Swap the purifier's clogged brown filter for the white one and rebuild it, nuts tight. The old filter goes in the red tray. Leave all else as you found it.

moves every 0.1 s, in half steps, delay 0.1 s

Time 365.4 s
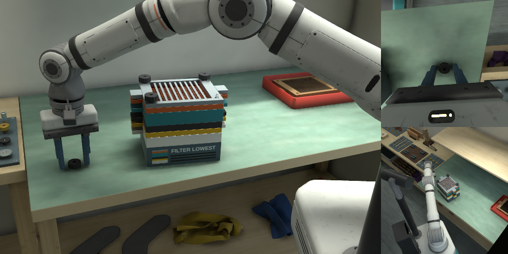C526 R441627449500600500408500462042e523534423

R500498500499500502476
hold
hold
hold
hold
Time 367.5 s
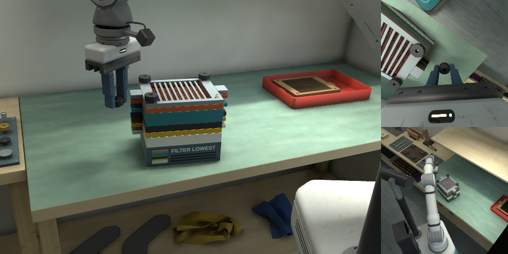C526 R469586450499600500452500412026e552498419

R564452509498462499500
R567460512501462498500
R571464513501462498500
R575470515500462500500
R578478517500462500500
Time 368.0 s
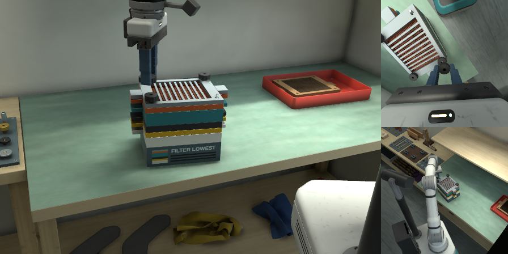C526 R486576453500600500484500401026e567488417

R582484519500462500500
R584490520500462500500
R585494522501464498500
R586494520501464498500
R578496518500464500500
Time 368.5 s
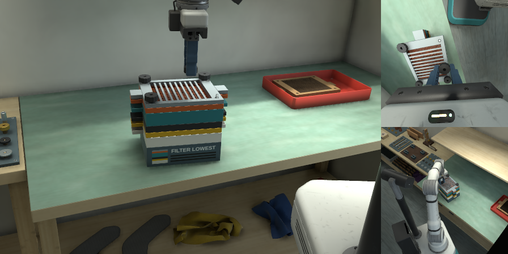C526 R508573458500600500518500402026e583482414

R568502518500468500500
R546512512500478500500
R527520507501488498500
R510518503
hold
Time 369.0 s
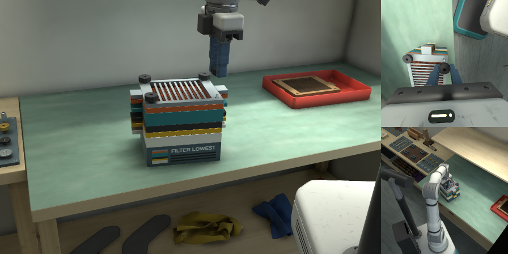C526 R519576461500600500534500406026e588480413

hold
hold
R500522500
R500544500
R498548501
R498536501501498502500
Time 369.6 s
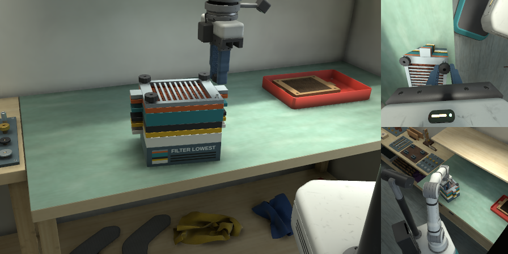C526 R519582461500600500534499406026e586481414

R500526500
R501520498500508500500
R500512500500544500500
R500504500500582500500
R500504500500604500500
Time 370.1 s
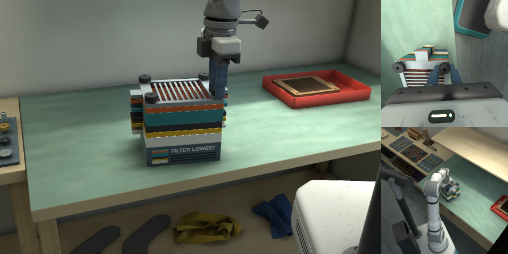C526 R519587461499600500516500401026e584481415

R500504500501610498500
R500502500501612498500
R500502500501612498500
R501502498501610498500
R501502498501610498500
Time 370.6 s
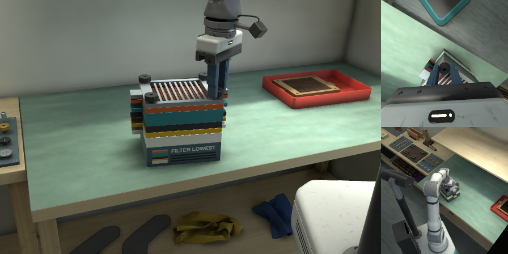C526 R519587461500600500428500430026e584481415

R501504498501612498500
R501504498501612498500
R501502498501610498500
R499502498499610498500
R499502498499612498500
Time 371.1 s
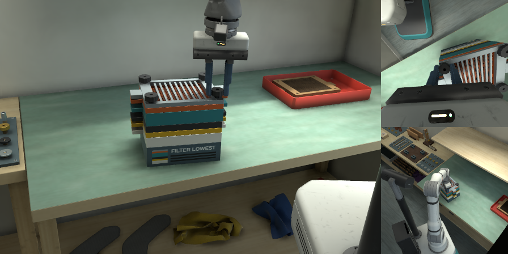C526 R519587462500600501402500519026e584481415

R499502498499612498500
R499502498501610498500
R499502498501610498500
R499502498498610499500
R498502499498612499500
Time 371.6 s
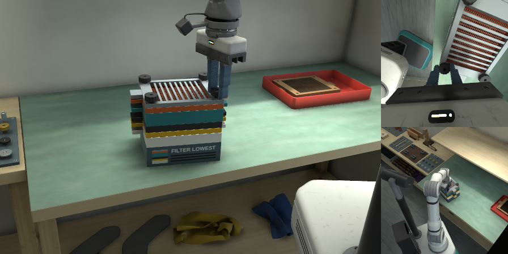C526 R519587461501600500461500592026e584481415

R498502499500612500500
R498502499500604500500
R498502499498568499500
hold
hold
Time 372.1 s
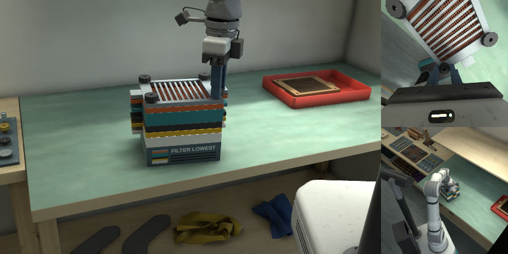C526 R519587461500600500537500593026e584481415

hold
R500500500500500500500
hold
hold
hold
R500500500500500500510
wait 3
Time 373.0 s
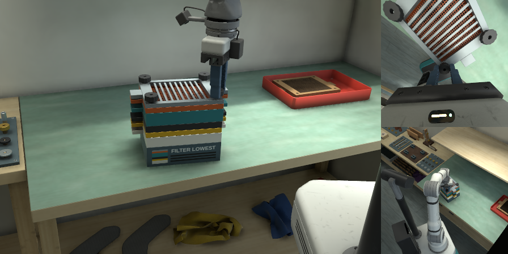C526 R519587461500600500537500593035e585481415

R500500500500484500500
R498502501498442499500
R498502501498402499500
R498500499499386502500
R500500500499382502500
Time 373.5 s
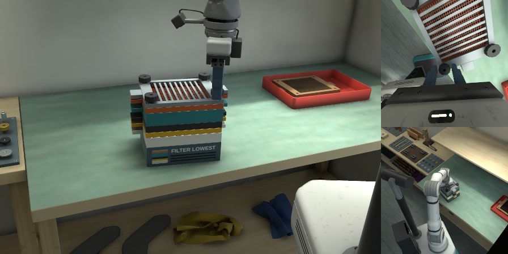C526 R519588461501600499491501600036e584482416

R500500500499382502500
R500500500500382500500
R500498500500382500500
R502498499500382500500
R500500500499382502500
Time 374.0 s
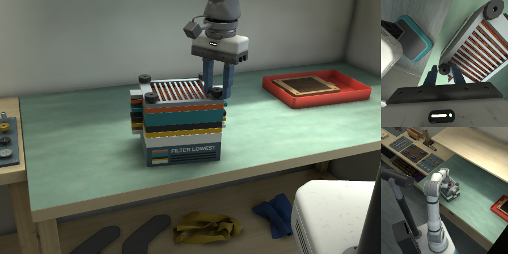C526 R519588461501600500409501542036e584482415

R500500500499382502500
R500500500500384500500
R500500500500384500500
R500500500500382500500
R500498500499382502500
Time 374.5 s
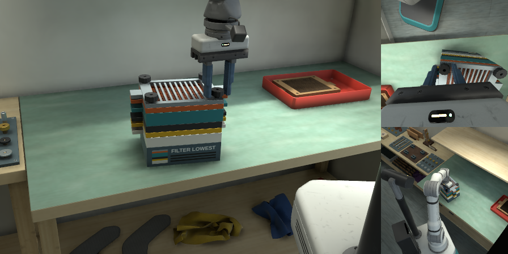C526 R519588461500600500417500444036e584481415

R500498500500382500500
R500500500500382500500
R500500500500382500500
R500500500499382502500
R500498500499382502500
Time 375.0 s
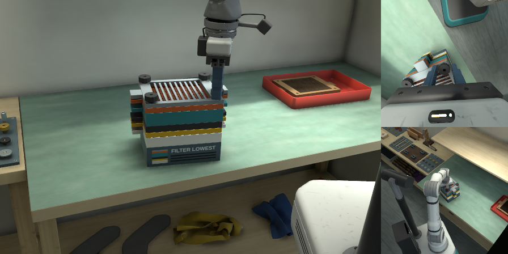C526 R519588461500600500507500400036e584481415

R500500500500382500500
R500500500500382500500
R500500500500382500500
R500498500500384500500
R500498500500384500500
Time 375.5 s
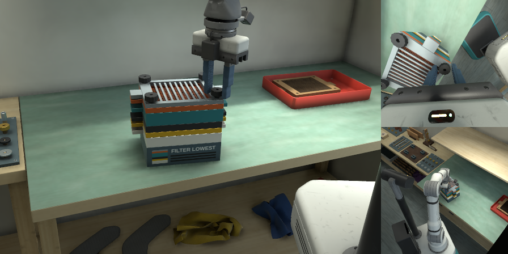C526 R519587461500600500590500456036e584481415

R500500500499382502500
R502500501499382502500
R502500501499382502500
R500500500500400500500
R500500500500442500500
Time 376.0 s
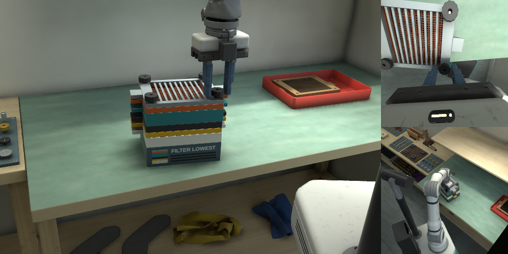C526 R519587461500600499584500555036e584481415

hold
hold
R500500500500500500482
hold
hold
